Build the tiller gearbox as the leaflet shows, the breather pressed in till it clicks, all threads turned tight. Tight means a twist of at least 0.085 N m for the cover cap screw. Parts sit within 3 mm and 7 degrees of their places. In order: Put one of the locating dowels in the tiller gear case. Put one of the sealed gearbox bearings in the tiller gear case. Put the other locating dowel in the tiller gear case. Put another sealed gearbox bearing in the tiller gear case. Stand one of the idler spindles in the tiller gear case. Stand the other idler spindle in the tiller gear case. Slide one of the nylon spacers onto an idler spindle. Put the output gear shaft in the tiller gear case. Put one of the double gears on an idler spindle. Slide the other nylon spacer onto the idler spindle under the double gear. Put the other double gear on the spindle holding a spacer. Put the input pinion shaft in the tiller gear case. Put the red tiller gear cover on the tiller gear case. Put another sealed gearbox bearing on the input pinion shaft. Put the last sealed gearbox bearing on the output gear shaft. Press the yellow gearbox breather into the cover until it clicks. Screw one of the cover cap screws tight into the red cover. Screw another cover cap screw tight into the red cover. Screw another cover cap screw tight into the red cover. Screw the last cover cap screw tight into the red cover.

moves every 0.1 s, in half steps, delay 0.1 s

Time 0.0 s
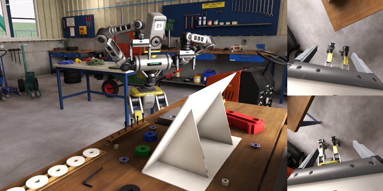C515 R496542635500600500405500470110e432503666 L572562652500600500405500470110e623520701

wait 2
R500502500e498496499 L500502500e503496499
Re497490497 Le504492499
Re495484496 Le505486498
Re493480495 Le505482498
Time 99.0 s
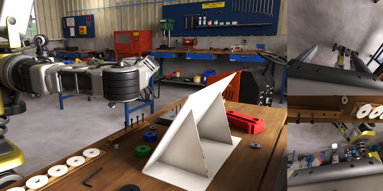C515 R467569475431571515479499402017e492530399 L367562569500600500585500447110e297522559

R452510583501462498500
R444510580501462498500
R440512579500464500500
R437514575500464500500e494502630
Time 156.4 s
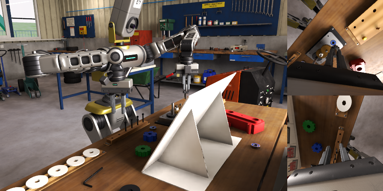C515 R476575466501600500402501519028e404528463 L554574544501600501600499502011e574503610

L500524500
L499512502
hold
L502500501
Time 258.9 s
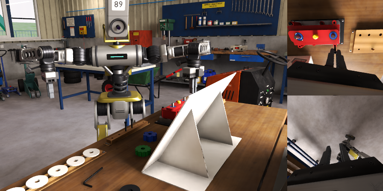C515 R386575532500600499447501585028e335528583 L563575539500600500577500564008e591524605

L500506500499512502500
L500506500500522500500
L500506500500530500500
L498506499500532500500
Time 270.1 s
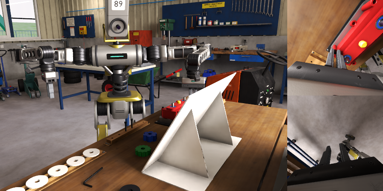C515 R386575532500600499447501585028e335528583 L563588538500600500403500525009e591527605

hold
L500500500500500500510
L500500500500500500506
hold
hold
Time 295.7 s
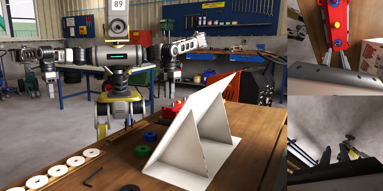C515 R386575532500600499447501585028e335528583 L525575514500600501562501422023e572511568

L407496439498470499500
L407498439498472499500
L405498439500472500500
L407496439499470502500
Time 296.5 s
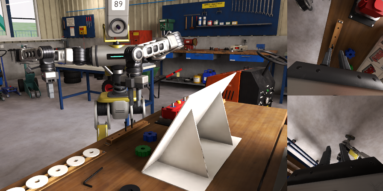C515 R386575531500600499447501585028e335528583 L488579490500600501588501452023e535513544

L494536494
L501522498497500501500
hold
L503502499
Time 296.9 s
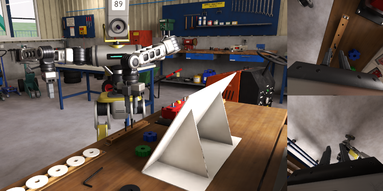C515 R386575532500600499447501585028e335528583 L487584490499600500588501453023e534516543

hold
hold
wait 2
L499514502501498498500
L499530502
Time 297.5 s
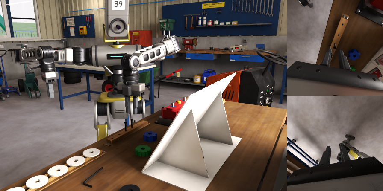C515 R386575532500600499447501585028e335528583 L488585490500600500589500454023e534517543

L499536502
L499532502
L499520502
L500510500
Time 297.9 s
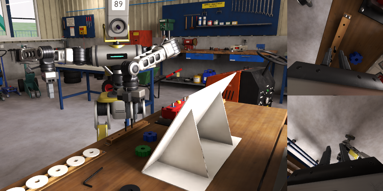C515 R386575532500600499447501585028e335528583 L487591490500600500589500454023e534520542

L500504500
hold
L500500500500500500476
hold
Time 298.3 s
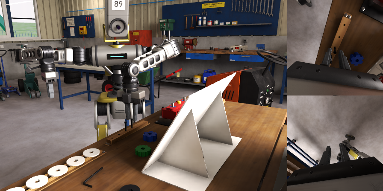C515 R386575532500600499447501585028e335528583 L487592490500600500589500454012e534520542

hold
L500500500
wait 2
L500482500e497482503
L501460503e501474504
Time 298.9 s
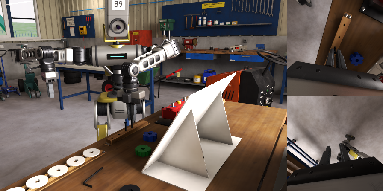C515 R386575531500600500447501585028e335528583 L487591490500600500589500454009e534519542

L514436515500494500500e521460514
L531426532500486500500
L551440552500476500500
L564464570500470500500
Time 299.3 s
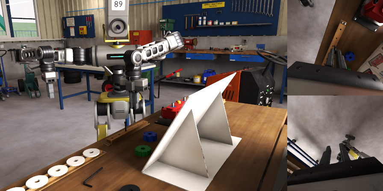C515 R386575532500600499447501585028e335528583 L493577496500600499593500463009e543509548

L573476577502468501500
L574478579503466499500
L575480582503466499500
L576482580503466499500
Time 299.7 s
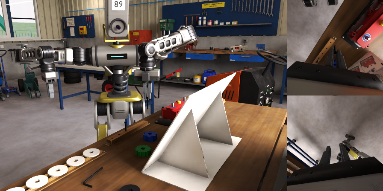C515 R386575531501600500447501585028e335528583 L509572513500600499599500486009e561504561

L576482580502466501500
L574482579500466500500e569498586
L574480579501466498500
L576480580503466499500
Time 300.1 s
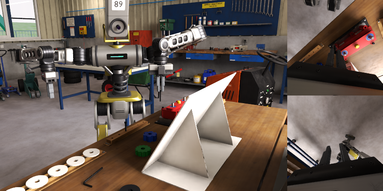C515 R386575532501600500447501585028e335528583 L525568530500600499599500512009e577504580

L576480578503466499500
L574484577503466499500
L568502571503468499500
L557522561500474500500
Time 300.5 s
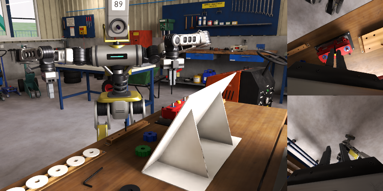C515 R386575532501600500447501585028e335528583 L540565546500600500594500535009e588514600

L535534538500484500500
L516538516
L504528501503498499500
L503514499
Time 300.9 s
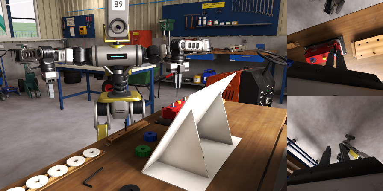C515 R386575531500600500447501585028e335528583 L545572552500600500591500542009e591522607

hold
L500502500
hold
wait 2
L504508499
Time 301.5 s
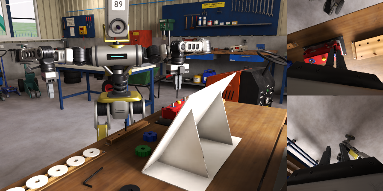C515 R386575532500600499447501585028e335528583 L545573551500600500591500542009e591522607

L507514498
L504514499
L500512500
L500508500500506500500
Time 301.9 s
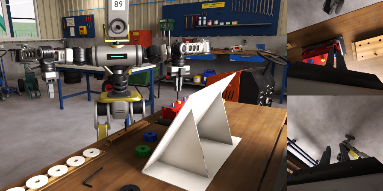C515 R386575532500600499447501585028e335528583 L546576551500600500591500542009e591523607

L500506500500512500500e501510498
L500506500500522500500
L500506500500530500500
L501504498498532499500
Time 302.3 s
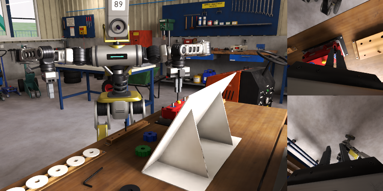C515 R386575532500600500447501585028e335528583 L546577551500600500596500528009e591525607

L500508500500530500500
L498518499500520500500
L498528499500510500500
L498530499
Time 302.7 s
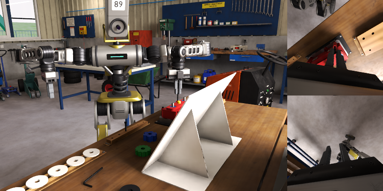C515 R386575532500600499447501585028e335528583 L545581551500600500599500513009e591526607

L500530500500502500500
L500524500500504500500
L500518500500510500500
L498512499500520500500
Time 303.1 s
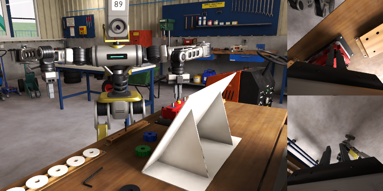C515 R386575532500600499447501585028e335528583 L545586551500600500600500509009e591526607

L500508500500530500500
L500508500500536500500
L500508500500536500500
L500504500500522500500
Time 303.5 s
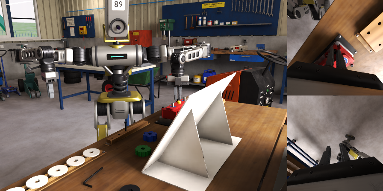C515 R386575532500600499447501585028e335528583 L545587551501600500599499484009e591527606

hold
hold
L500504500500542500500
L500504500500586500500
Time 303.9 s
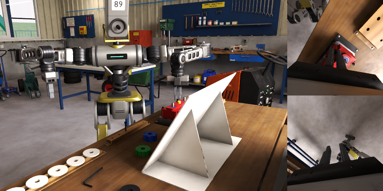C515 R386575532500600499447501585028e335528583 L545587551501600500595499470009e591527606

L500504500500604500500
L500504500500604500500
L500504500500604500500
L500504500502606501500
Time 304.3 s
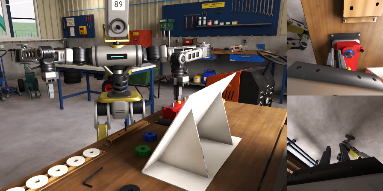C515 R386575532500600499447501585028e335528583 L545587551501600500547499412009e591528607

L500504500502606501500
L500504500500606500500
L500504500500606500500e499496502
L500504500500604500500
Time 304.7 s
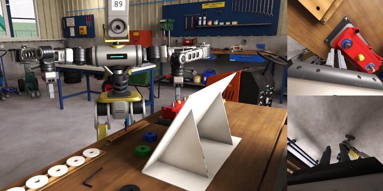C515 R386575532500600499447501585028e335528583 L545588551500600500471500404009e591528607

L500504500500604500500
L500504500502606501500
L500504500502606501500
L500504500500604500500
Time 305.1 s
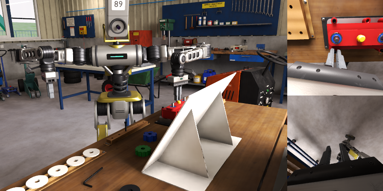C515 R386575532500600499447501585028e335528583 L545588551500600500412500452009e591528607

L500504500500604500500
L500504500501606498500e499494497
L500504500501606498500
L500504500500598500500
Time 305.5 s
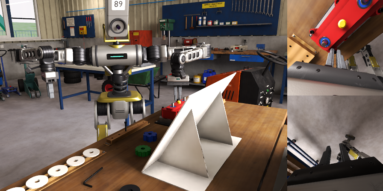C515 R386575532500600499447501585028e335528583 L545588551500600500404500527009e591527606

L500502500500562500500
hold
L500502500500504500500
hold
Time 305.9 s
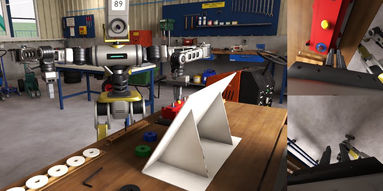C515 R386575532500600499447501585028e335528583 L545588551500600500415500552009e591528606

hold
L500502500500498500510
L500502500500498500506
L500502500500492500500
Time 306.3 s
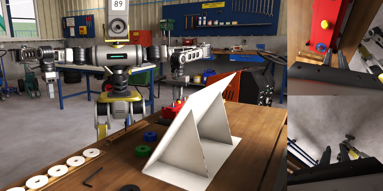C515 R386575532500600500447501585028e335528583 L545588551500600500415500552014e591528606

L500500500500454500500
L500500500500412500500
L500500500500392500500
L500500500500388500500e498496499
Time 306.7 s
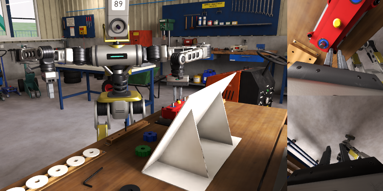C515 R386575532500600499447501585028e335528583 L545588551500600500400500501015e591528606

L500500500500386500500
L500500500500386500500
L502500501500388500500
L502500501500388500500
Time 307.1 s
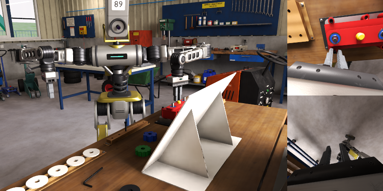C515 R386575532500600499447501585028e335528583 L545588551500600500432501427015e591528606

L500500500500386500500e499494502
L500500500500386500500
L500500500498388499500
L499502502498388499500
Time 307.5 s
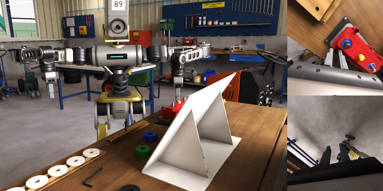C515 R386575531500600499447501585028e335528583 L545588551500600500509500400015e591527606

L500500500500388500500
L500500500499386502500
L500500500500386500500
L500500500500388500500e498494499
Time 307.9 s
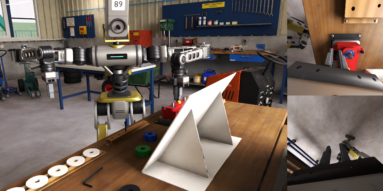C515 R386575532500600499447501585028e335528583 L545588551500600500580500440015e591528607

L498500499500388500500
L498500499498388499500
L500500500500388500500
L502500501500386500500
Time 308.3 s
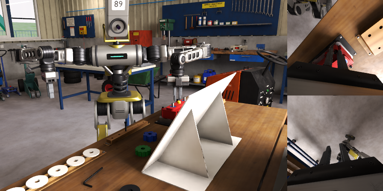C515 R386575532500600499447501585028e335528583 L545588551500600500596500529015e591528607

L500500500500386500500
L500500500500388500500
L500500500500388500500e498496499
L500500500500386500500
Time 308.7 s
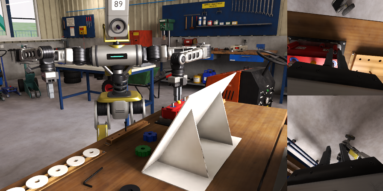C515 R386575532500600500447501585028e335528583 L545588551500600500552500586015e591528607

L500500500500388500500
L500500500500388500500
L500500500500386500500
L500500500500394500500
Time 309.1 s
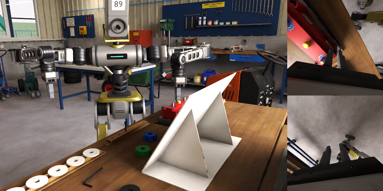C515 R386575532500600499447501585028e335528583 L545588551500600500471500596015e591528607

L500500500500434500500e498494499
L500500500500476500500
hold
L500500500500500500485
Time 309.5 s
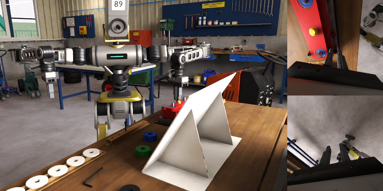C515 R386575532500600499447501585028e335528583 L545588551500600500444500583015e591527606

hold
L500500500
hold
L500500500500508500500
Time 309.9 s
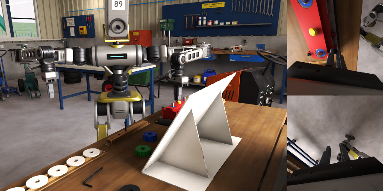C515 R386575532500600499447501585028e335528583 L545588551500600500444500583008e591527607

L500500500500548500500
L500500500500588500500
L500500500500608500500
L500500500500612500500
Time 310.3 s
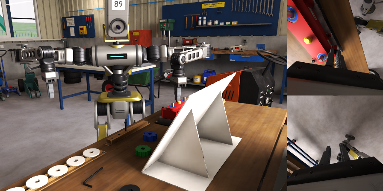C515 R386575532500600499447501585028e335528583 L545588551500600500495500600008e591528607

L500500500500612500500
L500500500500612500500
L500500500500614500500e496494499
L500500500500614500500
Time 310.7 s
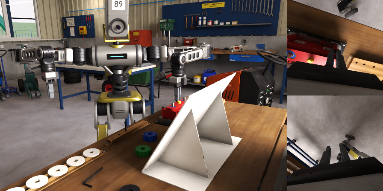C515 R386575532500600500447501585028e335528583 L545588551500600500571500571008e591528607

L500500500500612500500
L500500500501612498500
L500500500501612498500
L500500500500614500500
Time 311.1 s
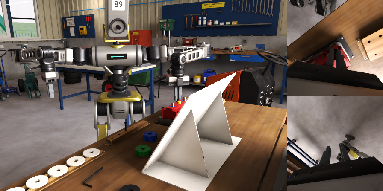C515 R386575532500600499447501585028e335528583 L545588551500600500600500496008e591528606

L500500500500614500500
L500500500500612500500e498496499
L500500500500612500500
L500500500500612500500
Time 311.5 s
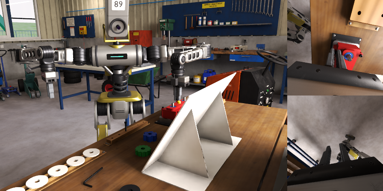C515 R386575531500600499447501585028e335528583 L545588551500600500564500423008e591528607

L500500500500612500500
L500500500500614500500
L500500500500614500500
L500500500501612498500e499496497
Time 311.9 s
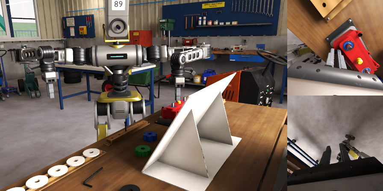C515 R386575532500600499447501585028e335528583 L545588551500600500485500401008e591528607

L500500500501612498500
L500500500500614500500
L500498500500612500500
L500498500500612500500e497494501
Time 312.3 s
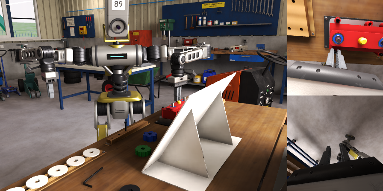C515 R386575532500600499447501585028e335528583 L545588551500600500417500444008e591528607

L500498500500614500500
L500498500501614498500
L500498500501612498500
L500498500500604500500
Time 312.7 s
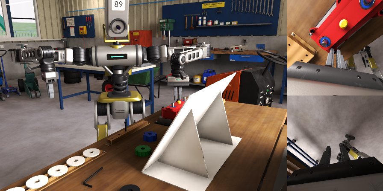C515 R386575531500600500447501585028e335528583 L545588551500600500403500525008e591528607

L500498500500566500500
L500498500500524500500
L500498500500504500500
hold
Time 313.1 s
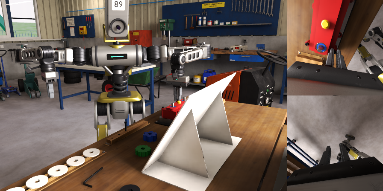C515 R386575531500600499447501585028e335528583 L545588551500600500414500552008e591528607

L500498500500500500510
L500498500500500500506
L500500500500492500500
L500500500500454500500
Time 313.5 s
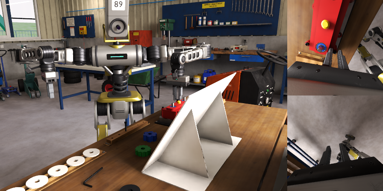C515 R386575532500600499447501585028e335528583 L545588551500600500413500550014e591528607

L500500500500412500500
L500500500500392500500e498494499
L500502500500388500500
L500500500500386500500
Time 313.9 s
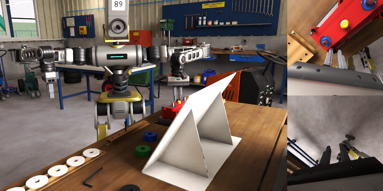C515 R386575532500600500447501585028e335528583 L545588551500600500402500480014e591527606

L500500500500386500500
L500500500500388500500
L500500500500388500500
L500500500499388502500
